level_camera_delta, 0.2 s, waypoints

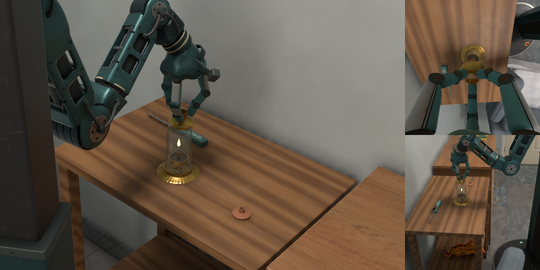R -16 647 1176, 0 100 0, -97 0 -25, 21, tips 0 -19 152, 16 9 152, -17 10 152. Base. Camera 812, 2 52 86, 100 -5 0

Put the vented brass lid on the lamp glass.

R496506500500500501485t500511496i486492493m513492493 B500500500
